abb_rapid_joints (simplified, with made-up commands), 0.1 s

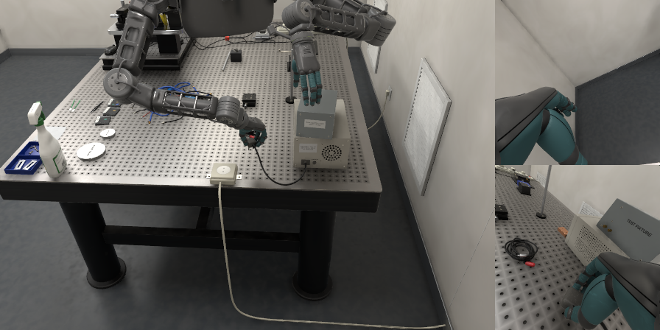R joints 40 31 -80 103 79 -60 -45, 287 13 98, -17 -4 -98, -31 95 1, 27, tips 18 27 124, 21 69 126, 3 68 125, -12 61 122. L joints 56 47 -57 131 41 -97 67, 467 137 369, 0 0 -100, -100 0 0, 96, tips 15 12 123, 21 -106 124, 4 -106 125, -13 -107 122. Torso joints 481. Base. Camera 1498 -230 941, -78 15 -61, 21 98 -4
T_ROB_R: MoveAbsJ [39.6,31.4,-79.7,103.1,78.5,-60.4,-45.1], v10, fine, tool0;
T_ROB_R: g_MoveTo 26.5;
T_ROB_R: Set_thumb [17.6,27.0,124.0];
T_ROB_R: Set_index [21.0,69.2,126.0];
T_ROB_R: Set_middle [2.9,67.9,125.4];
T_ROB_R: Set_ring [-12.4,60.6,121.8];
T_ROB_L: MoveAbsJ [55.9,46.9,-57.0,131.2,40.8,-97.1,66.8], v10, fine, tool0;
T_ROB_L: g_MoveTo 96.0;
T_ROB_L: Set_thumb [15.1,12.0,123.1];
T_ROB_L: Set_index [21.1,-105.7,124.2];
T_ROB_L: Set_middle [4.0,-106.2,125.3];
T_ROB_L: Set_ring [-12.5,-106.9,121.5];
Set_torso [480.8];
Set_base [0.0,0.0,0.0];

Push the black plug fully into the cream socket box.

T_ROB_R: MoveAbsJ [43.4,28.9,-80.6,97.1,86.4,-69.8,-61.8], v300, fine, tool0;
T_ROB_R: g_MoveTo 11.9;
T_ROB_R: Set_thumb [20.2,78.1,93.5];
T_ROB_R: Set_index [20.0,31.2,108.0];
T_ROB_R: Set_middle [4.5,47.2,116.4];
T_ROB_R: Set_ring [-12.4,60.8,121.9];
T_ROB_L: MoveAbsJ [55.9,46.9,-57.0,131.1,40.8,-97.1,66.8], v10, fine, tool0;
Set_base [0.2,0.0,0.0];
